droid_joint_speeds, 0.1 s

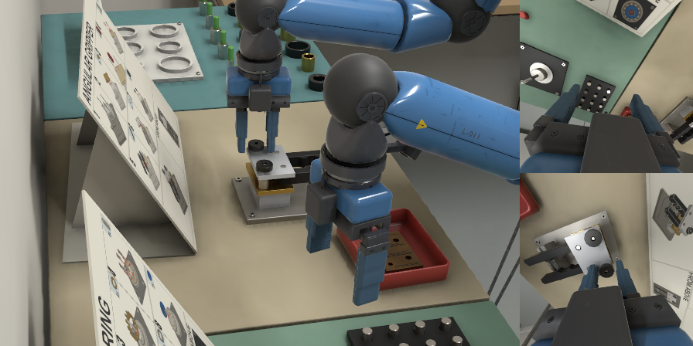R joints -2 17 84 0 -101 -79, 541 -197 93, 0 0 -100, 99 -14 0, 35. L joints 0 18 95 0 -114 14, 534 217 162, 0 0 -100, 24 -97 0, 94. Torso joints 803. Base. Camera 819 961 770, -20 -83 -52, -98 22 4

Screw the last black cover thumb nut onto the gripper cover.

[0.00, 0.01, -0.02, 0.00, 0.01, -1.11, 1.00, 0.00, 0.00, -0.01, 0.00, 0.00, 0.00, 0.00, 0.000, 0.000, 0.000, 0.00]
